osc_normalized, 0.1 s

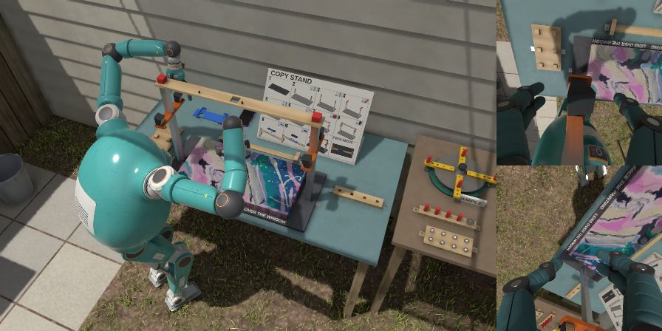R 357 -310 1087, 10 -3 -99, 35 93 1, 50, tips 0 -34 145, 12 33 147, -12 33 147. L 403 242 1082, -11 -5 -99, 51 -86 -1, 104, tips 0 61 146, 12 -60 147, -12 -60 147. Base. Camera -264 -1220 2346, 38 54 -75, 78 -62 -4

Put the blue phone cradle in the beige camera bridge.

[0.000, 0.000, 0.000, 0.000, 0.000, 0.000, 0.21, 0.000, 0.000, 0.000, 0.000, 0.000, 0.000, 0.000, 0.000, 0.000, 0.000, 0.000, 0.056, 0.000, 0.000, 0.000, -0.65, 0.000, 0.000, 0.000, 0.000, 0.000, 0.000, 0.000, 0.000, 0.000, 0.000, 0.000, 0.000]
